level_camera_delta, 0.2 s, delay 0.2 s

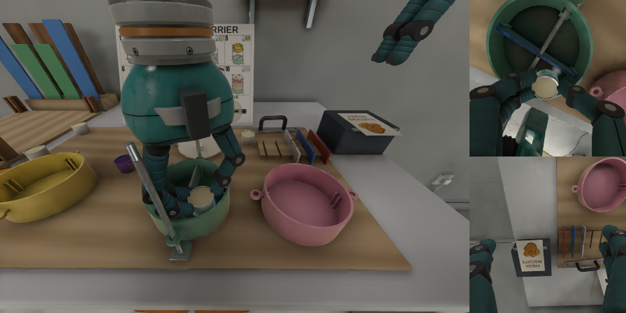R 248 9 209, 0 100 0, -100 0 0, 126, tips 0 -75 146, 12 74 147, -12 74 147. L -42 159 133, 1 100 0, 88 -1 47, 25, tips 0 20 145, 12 -21 146, -12 -23 146. Base. Head 0 37. Camera 233, 0 60 80, 100 0 0

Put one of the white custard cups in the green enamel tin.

R500500500 L500502500500500500485t500496499i500503499m500504499 B500500500
